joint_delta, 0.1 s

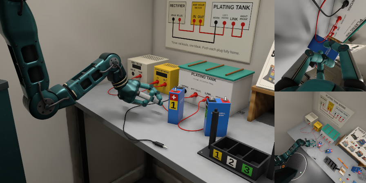R joints 27 -1 117 -8 -93 38, 423 -279 63, 42 -79 -44, 6 -46 89, 29, tips 0 29 107, 17 10 152, -17 10 153. Torso joints 627. Base. Camera -404 -572 437, 85 39 -35, 42 -91 0

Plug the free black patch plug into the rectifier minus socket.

R518473540431439286501i500500500m500500500 B500500500
